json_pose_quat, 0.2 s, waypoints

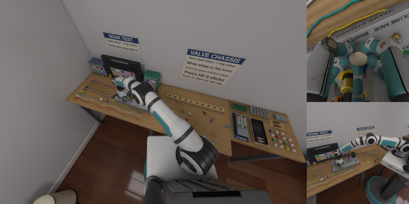R 606 459 71, 1 0 -100, 98 -19 1, 24, tips 0 -18 145, 18 -6 145, 11 17 145, -12 17 145, -17 -6 146. Base. Camera 9 185 913, 55 -1 -84, -2 -100 0
{"arm": {"position": [0.606, 0.459, 0.071], "rotation": [0.002, 0.772, 0.636, 0.005], "gripper": 0.024, "thumb": [0.000, -0.018, 0.145], "index": [0.018, -0.006, 0.145], "middle": [0.011, 0.017, 0.145], "ring": [-0.012, 0.017, 0.145], "little": [-0.017, -0.006, 0.146]}, "base": [0.000, 0.000, 0.000]}

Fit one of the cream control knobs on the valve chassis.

{"arm": {"position": [0.605, 0.459, 0.063], "rotation": [0.001, 0.772, 0.636, 0.002], "gripper": 0.008, "thumb": [0.000, -0.004, 0.138], "index": [0.000, 0.000, 0.134], "middle": [0.000, 0.000, 0.135], "ring": [0.000, 0.001, 0.134], "little": [0.003, 0.001, 0.134]}}
